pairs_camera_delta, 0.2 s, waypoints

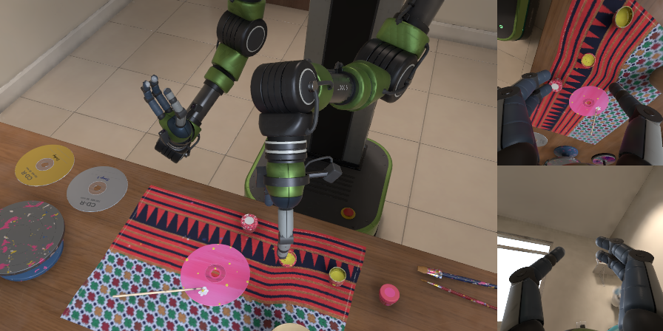R -193 -167 984, -19 -65 -74, -69 -44 57, 46, tips 0 -32 146, 12 31 147, -12 31 147. L 50 95 746, -2 68 73, 6 73 -68, 86, tips 0 53 146, 12 -50 146, -12 -50 146. Camera 702, 1 -68 -73

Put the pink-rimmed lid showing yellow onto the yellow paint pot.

R: position x=+0 y=+0 z=+0 grip=-1 thumb thumb_x=+0 thumb_y=+0 thumb_z=+0 index index_x=+0 index_y=+0 index_z=+0 middle middle_x=+0 middle_y=+0 middle_z=+0 | L: position x=+17 y=+42 z=+18 rotation rx=-0.2 ry=+0.5 rz=-0.5 grip=-22 thumb thumb_x=+0 thumb_y=-12 thumb_z=-5 index index_x=+0 index_y=+13 index_z=-8 middle middle_x=+0 middle_y=+13 middle_z=-8
